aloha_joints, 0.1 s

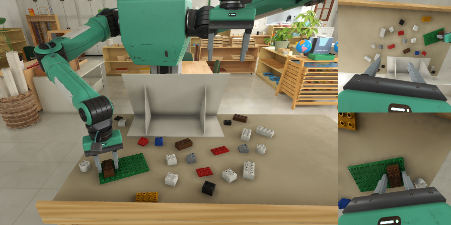R joints 75 9 -97 67 -100 76 24, 654 8 764, 0 0 -100, 59 -81 0, 41. L joints 130 64 -117 115 109 -93 53, 492 347 1102, 0 0 -100, 10 -100 0, 78. Torso joints 614. Base. Camera 1081 336 1211, -86 -23 -45, -25 97 -1
[2.272, 1.121, -2.034, 2.001, 1.907, -1.615, 0.917, 0.71, 1.312, 0.156, -1.697, 1.164, -1.745, 1.321, 0.417, 0.38, 0.614, 0.000, 0.000, 0.000]

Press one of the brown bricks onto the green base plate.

[2.200, 1.074, -2.079, 2.034, 1.846, -1.494, 1.071, 0.71, 1.330, 0.167, -1.689, 1.190, -1.736, 1.340, 0.436, 0.38, 0.616, 0.000, 0.000, 0.000]
